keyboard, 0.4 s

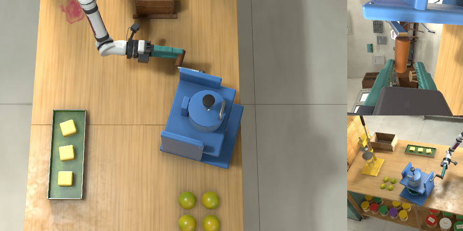R 3 1776 716, 99 15 -5, -15 99 4, 37. Camera 1954, -1 96 27, 100 1 0

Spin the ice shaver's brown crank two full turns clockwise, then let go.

> d40 f60 s6 k1 q2 l2 x1
